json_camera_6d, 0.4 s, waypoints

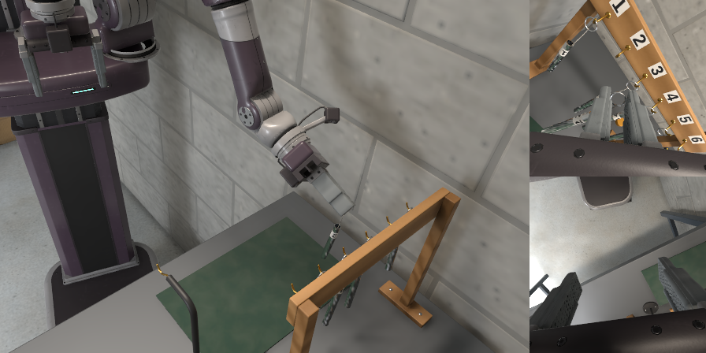R -337 -163 810, -6 75 66, 92 -21 33, 94. L 133 48 785, 63 75 -19, -27 -1 -96, 19. Base. Camera 810, 6 -75 -66
{"right": {"position": [-0.337, -0.163, 0.810], "rotation": [-0.384, -0.628, 0.677, 0.921, -0.212, 0.327], "gripper": 0.094}, "left": {"position": [0.133, 0.048, 0.785], "rotation": [0.725, -0.661, -0.194, -0.269, -0.013, -0.963], "gripper": 0.019}, "base": [0.000, 0.000, 0.000]}

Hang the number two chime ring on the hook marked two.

{"right": {"position": [-0.337, -0.163, 0.809], "rotation": [-0.384, -0.628, 0.676, 0.921, -0.211, 0.327], "gripper": 0.094}, "left": {"position": [0.180, 0.040, 0.780], "rotation": [0.489, -0.671, -0.557, -0.526, 0.282, -0.802], "gripper": 0.015}, "base": [0.000, 0.000, 0.000]}
